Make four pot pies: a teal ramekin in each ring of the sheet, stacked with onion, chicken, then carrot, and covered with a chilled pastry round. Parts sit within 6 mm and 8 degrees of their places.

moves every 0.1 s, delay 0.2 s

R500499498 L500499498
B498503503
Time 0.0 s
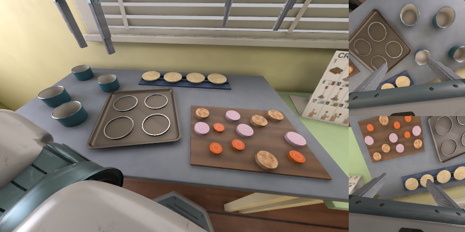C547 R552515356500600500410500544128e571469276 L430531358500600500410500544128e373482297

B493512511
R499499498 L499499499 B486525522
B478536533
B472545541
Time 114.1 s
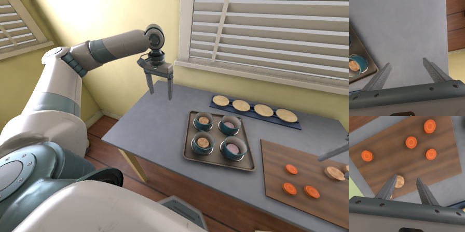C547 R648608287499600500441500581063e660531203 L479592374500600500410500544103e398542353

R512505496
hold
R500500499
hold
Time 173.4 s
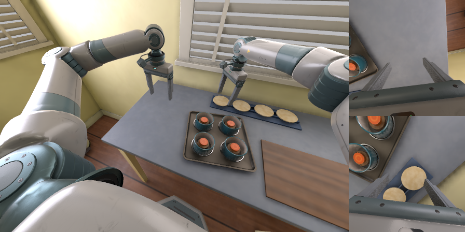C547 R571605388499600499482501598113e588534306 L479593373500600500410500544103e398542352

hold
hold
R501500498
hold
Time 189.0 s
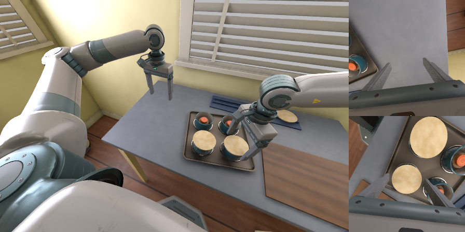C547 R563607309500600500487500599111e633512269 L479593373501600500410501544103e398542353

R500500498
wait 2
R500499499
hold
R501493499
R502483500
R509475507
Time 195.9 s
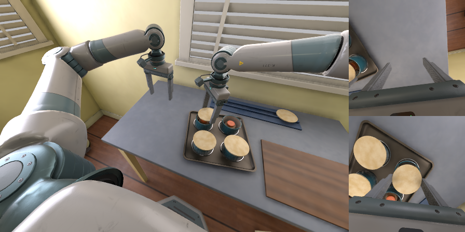C547 R538603348500600500479500598091e601515296 L479593373501600500410501544103e399542352

hold
R500504499
R500508499
R500509499
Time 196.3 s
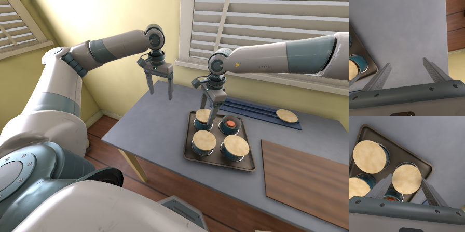C547 R536604348500600500479500598091e601515296 L479593373501600500410500544103e398542352

R501505498
R501502498
R501500498500500500519
hold
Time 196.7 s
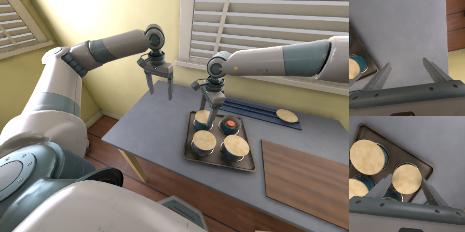C547 R536607348500600500479500598091e601517296 L479593373501600500410501544103e398542352

hold
hold
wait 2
R502488499
R506477499
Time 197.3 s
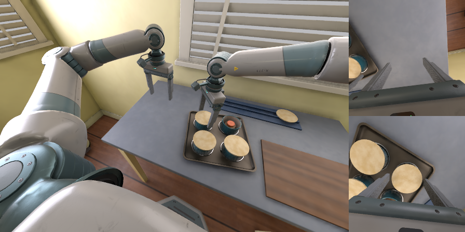C547 R536607348500600500479500598110e601517296 L479593373501600500410501544103e398542352

R521470501501501500500
R538473502501501499503
R555483504501502498500e528492480
R565494505500502498500
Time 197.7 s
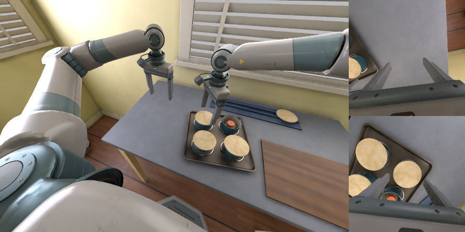C547 R542599348500600500480500598113e605513293 L479593373501600500410501544103e399542352

R570502505500503498500
R571505505
R571506505500502498500
R571506505501502498500
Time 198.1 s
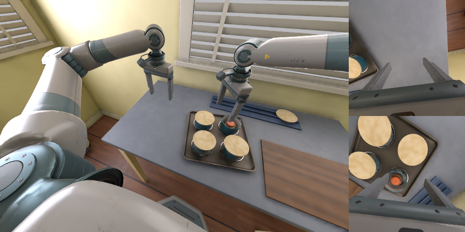C547 R565598351502600501483500598113e617514286 L479593373501600500410501544103e398542352

R571506505501503497500e523510484
R571506505e521509484
R571506505500502497500
R571506505500502497500
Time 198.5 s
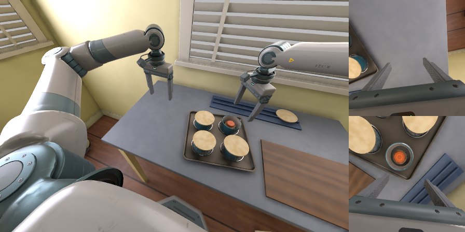C547 R589601354504600501485500599113e626517279 L479593373501600500410501544103e398542352

R571506506500503497500
R571507506
R571507506501503498500
R570506505501502498500
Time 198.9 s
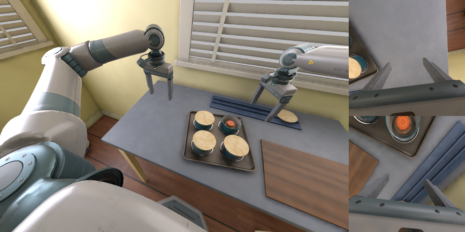C547 R613603356507600500488501599113e632522275 L479593373501600500410501544103e398542352

R570506505501502497500
R569506505501502497500
R563507505501503497500
R554508504501503497500
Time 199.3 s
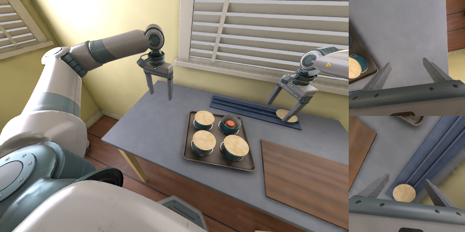C547 R638606359509600501491500600113e635527273 L479593373501600500410500544103e398542352

R539508503
R525507501
R512504500500501498500
hold
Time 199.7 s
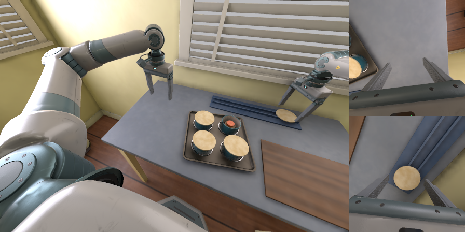C547 R653609360511599501493500600113e634532275 L479593373500600500410500544103e398542352

R501500499
hold
hold
R500508500e495504505
R499517500
